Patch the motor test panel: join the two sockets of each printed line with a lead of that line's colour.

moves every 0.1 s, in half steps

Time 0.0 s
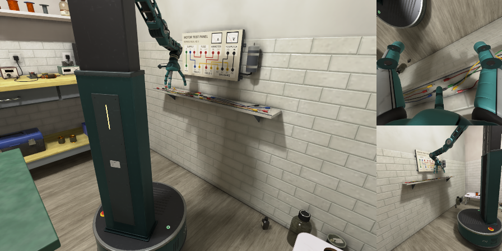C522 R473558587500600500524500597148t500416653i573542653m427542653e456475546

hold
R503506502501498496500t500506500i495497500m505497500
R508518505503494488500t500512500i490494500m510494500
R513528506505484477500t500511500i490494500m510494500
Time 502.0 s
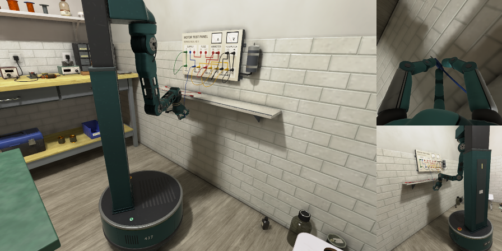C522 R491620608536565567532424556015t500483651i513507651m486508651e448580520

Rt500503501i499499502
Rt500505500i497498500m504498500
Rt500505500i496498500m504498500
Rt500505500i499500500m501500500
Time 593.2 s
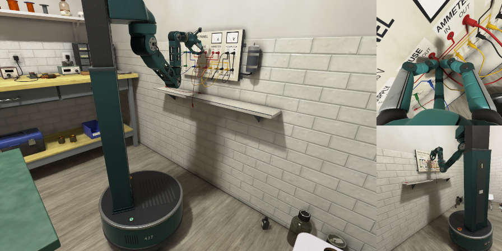C522 R522504610570558541475574437004t500489649i509505650m491505650e474549568

hold
hold
R504500505t500510495i484491490m515491490
R507500507t500518489i475486480m524486481
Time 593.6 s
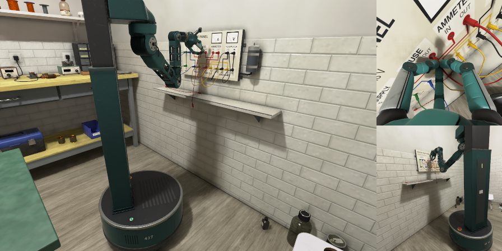C522 R522504610570558541475574437003t500491649i509505650m491505649e474549569

R511502509t500519489i474485479m526485480
R516504513t500515491i477487482m522487483
R518506516t500511494i481489487m518490488
R517506514t500507496i486492491m513492492
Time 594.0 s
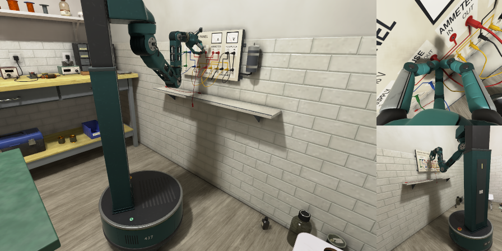C522 R523504611570558541475574437001t500492649i508505650m492505649e474549568

R519508515t500503499i491495495m508495496
R521508516t500499501i496498499m503498499
R520508518t500498501i497498499m502499500
R517508514
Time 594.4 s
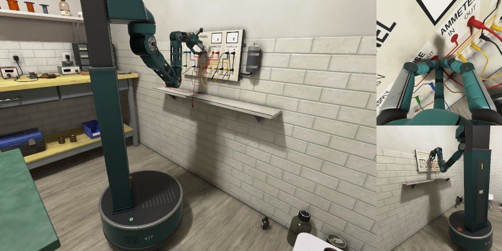C522 R524504612570559541475574437004t500491649i509505650m490506650e475549568

Rt500499501
hold
hold
R510504507
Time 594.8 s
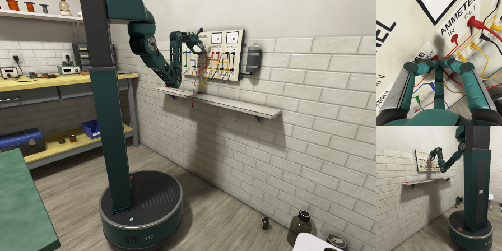C522 R524504612570559541475574437004t500491650i509505650m490506650e475549568

R503500502
R503500499t500497501i499499500m501499500
R503500499t500494502i503502501m497502501
R503498499t500491502i507504502m494503502
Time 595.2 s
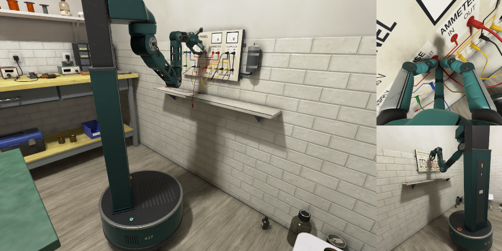C522 R524504612570559541475574437009t500486651i511506651m488507651e474549568

Ri507504502m494503502
R500498500m495503502
R496496499m498501500
R492490497
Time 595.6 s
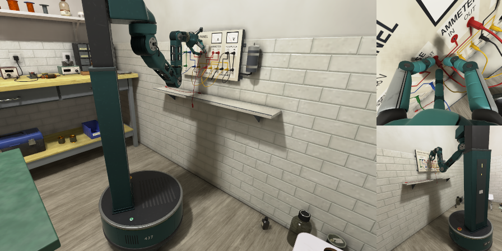C522 R523504612570559541475574437021t500481652i516509653m483510652e474548569

R489488495
R488490492498502499500
R482492491497502498500t500497501i503502500m497502501
R465490484488500492500
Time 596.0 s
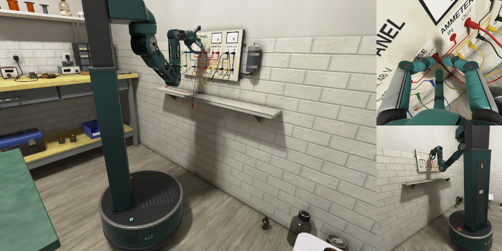C522 R520501610571558539476573436024t500480653i518510653m482510653e473547571

R446492477474500485500t500497500m498501500
R426504471457500479500
R413520465442498476500
R411538461433496475500
